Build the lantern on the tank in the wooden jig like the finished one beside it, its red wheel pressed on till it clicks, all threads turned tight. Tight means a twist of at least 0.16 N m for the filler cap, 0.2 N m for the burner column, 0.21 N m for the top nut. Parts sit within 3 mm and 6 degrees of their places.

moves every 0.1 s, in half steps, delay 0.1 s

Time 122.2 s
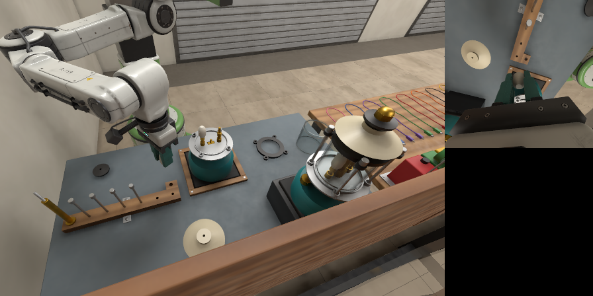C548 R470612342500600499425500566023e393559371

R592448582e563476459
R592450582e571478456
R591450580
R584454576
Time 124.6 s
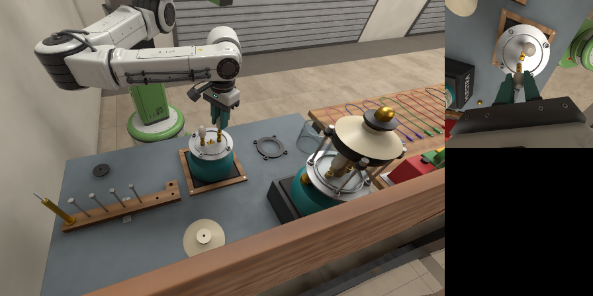C548 R503612371499600499425500566023e422558358

R500524500
R500518500e502518501
R499510502
hold
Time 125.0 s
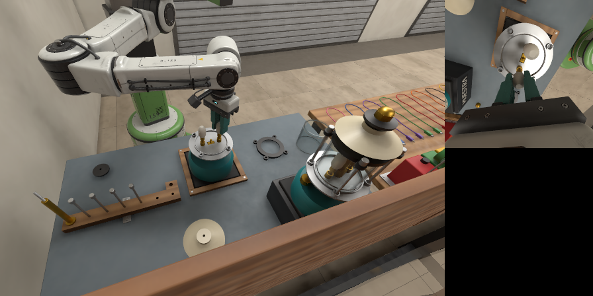C548 R503616371499600500425500566023e422561358

hold
R498502499500500500510
R498500499500500500509
hold
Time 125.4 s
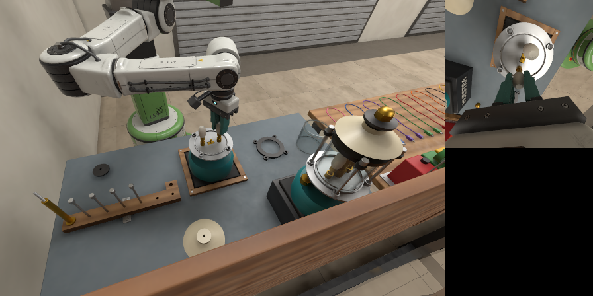C548 R503616371500600499425500566023e422561358

hold
hold
R500500500
hold
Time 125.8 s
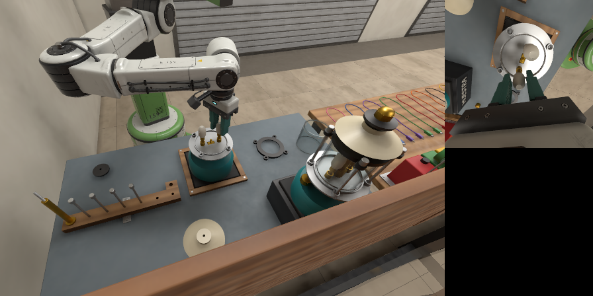C548 R503616371499600499425500566032e422561358

hold
R500486500
R502468501
R504442502
R512430503500500500497
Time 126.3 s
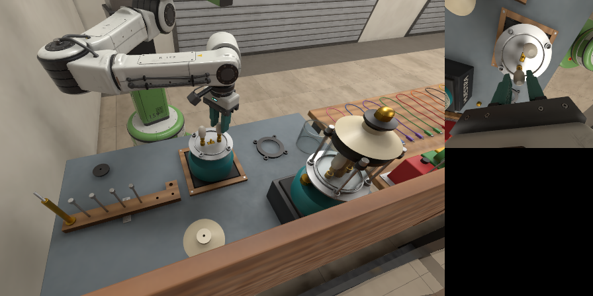C548 R503610371499600499425500566032e422557357

R534444507
R563472512
R594498515
R614514520500500500497
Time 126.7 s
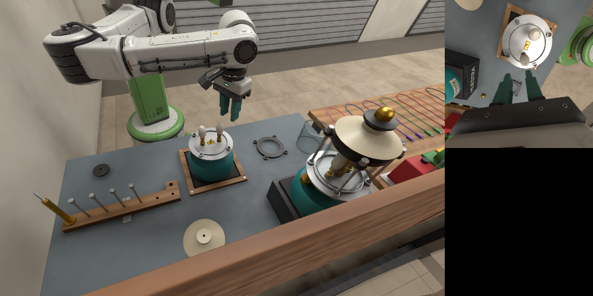C548 R515603373499600499425500566029e436552355

R624522522
R627522521e626514504
R627524521e627520513
R627524521
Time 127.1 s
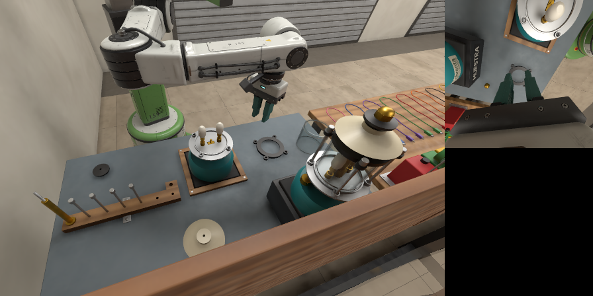C548 R542608378499600500425499566026e463554356

R627522521
R627524521501498498500
R627522521
R625522521499500497500
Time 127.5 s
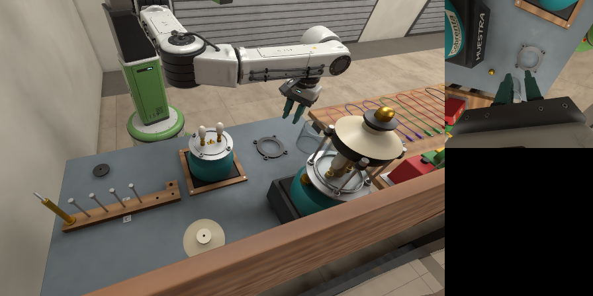C548 R565612382499600500425499566026e482556361

R628522520
R626524519
R615524518
R602524517
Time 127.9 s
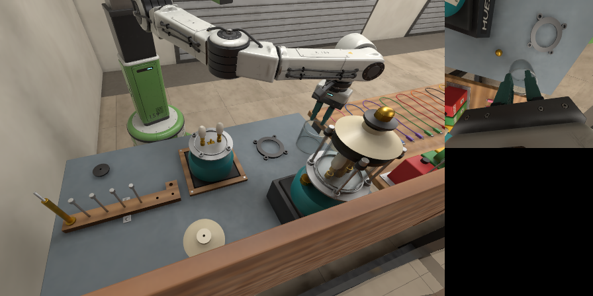C548 R594617387499600500425499566026e512558381

R583532512
R560546508
R536548503
R515538500
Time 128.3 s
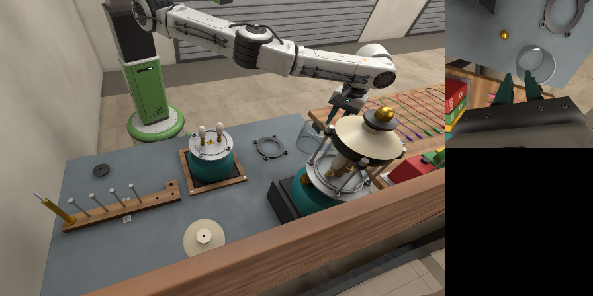C548 R607625389499600500425499566026e526561398

R504522497
R500508496
hold
hold
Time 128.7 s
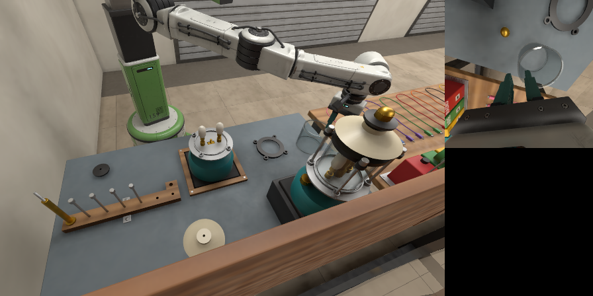C548 R608628389500600500425500566026e526563399

hold
R502512501500500500494
R502524501
R504538502
R504544502
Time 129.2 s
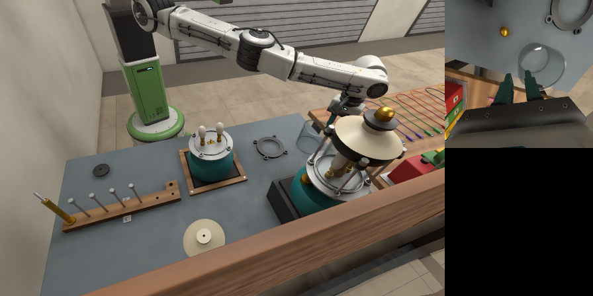C548 R608632389500600500425500566026e527564400

R502538501
R500526500500500500494
hold
hold
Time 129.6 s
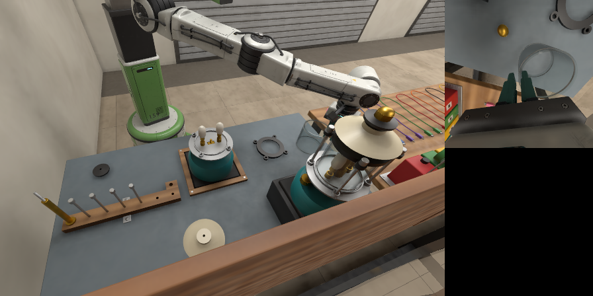C548 R608639389499600500425500566014e528568404

hold
R498500499500500500495
hold
R500500500500500500497
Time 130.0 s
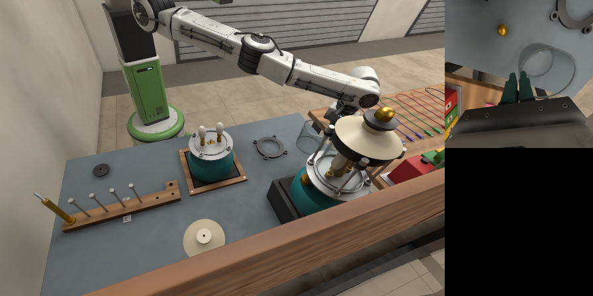C548 R608639389500600500425500566009e528568403

hold
R500498500500500500497
hold
hold
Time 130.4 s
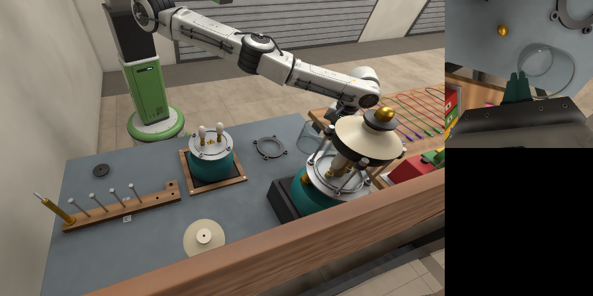C548 R608639389500600500425500566004e528568404

R500498500500500500504
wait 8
R499498502
hold
hold
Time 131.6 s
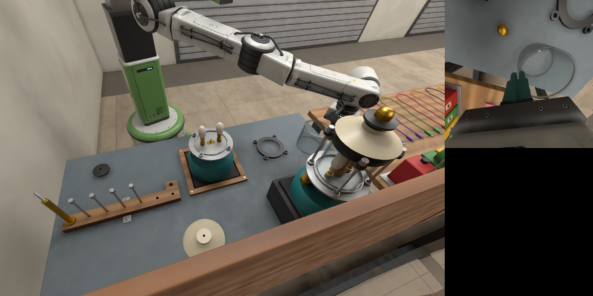C548 R609639389500600500425500566004e528568404

hold
R497482501
R496464500
R484434497
R468414492
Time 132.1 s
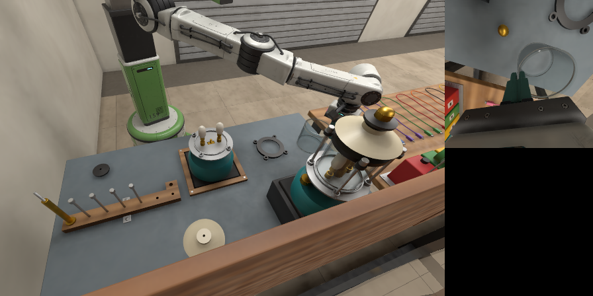C548 R608634389500600500425500566004e526565398

R440412483
R417426479
R398436472
R390436471
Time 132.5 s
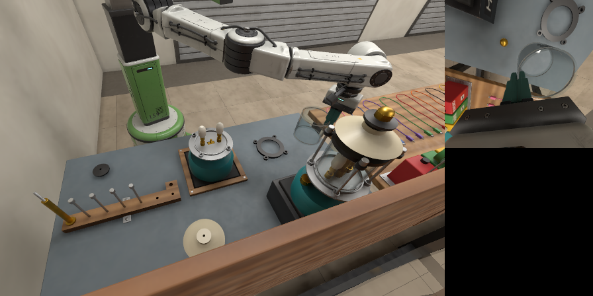C548 R595618386500600499425501566004e509557378

R386438469
R386438469
R386440469
R386438471
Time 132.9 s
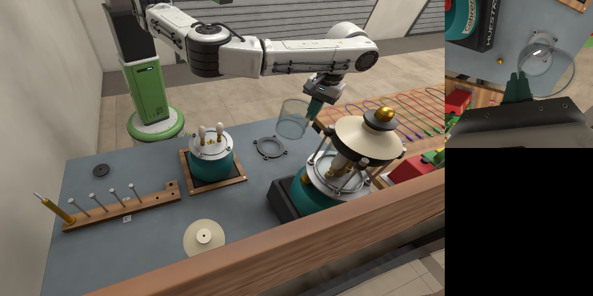C548 R571605379500600499425501566004e487550363

R386440469
R386438469e394478468
R386438469
R388438470e390464484
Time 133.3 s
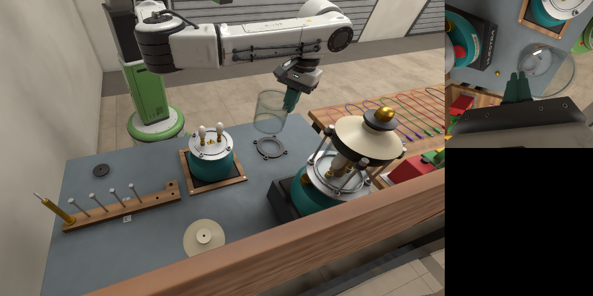C548 R548593373500600500425501566004e465545356

R388440470e385444495
R386440469e386444504
R390442471e388442514
R396448472e391450520
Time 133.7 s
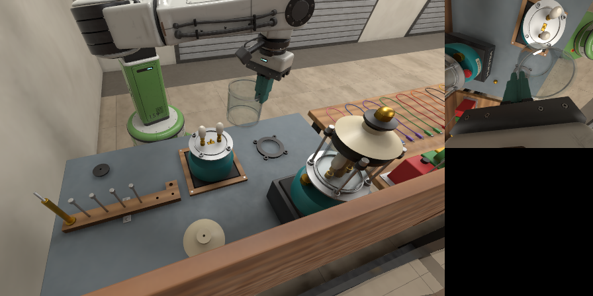C548 R525581366500600499425500566004e441534357

R410474476
R428508480
R455550488
R477582494
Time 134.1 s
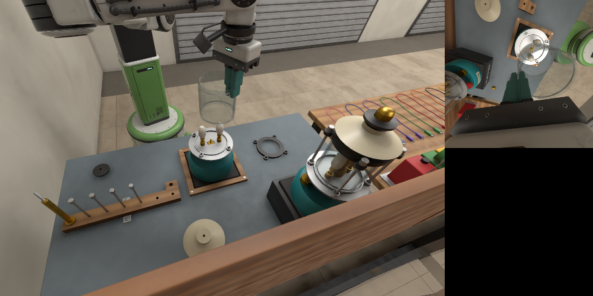C548 R507579362500600500425500566004e425533359

R492592498
R497582501
R499558502502500501500
R500536500
